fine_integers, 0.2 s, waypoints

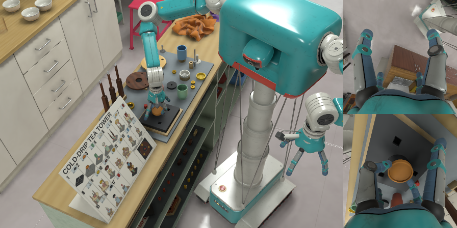R 378 -332 872, 3 1 -100, 10 -100 -1, 48, tips 0 -30 123, 84 0 118, 0 31 123, -81 0 120. L 405 399 1213, 0 0 -100, 0 -100 0, 126, tips 0 73 123, 73 0 123, 0 -73 123, -73 0 123. Base. Camera 1105 620 2118, -44 -52 -73, -73 69 -5
37754,-33216,87203,-31303,-1498,-546,4779,0,-3038,12275,8383,0,11832,0,3081,12278,-8117,0,11981,40497,39906,121285,-31415,-13,52,12610,0,7272,12312,7279,0,12308,0,-7277,12310,-7278,0,12309,0,0,0

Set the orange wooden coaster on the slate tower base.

37546,-32752,86667,-31232,-1660,-528,3293,0,-1325,11660,8524,0,11775,0,641,11288,-8152,0,11946,40514,39863,121328,-31412,-15,57,12610,0,7273,12312,7280,0,12308,0,-7277,12310,-7279,0,12308,-2,0,1
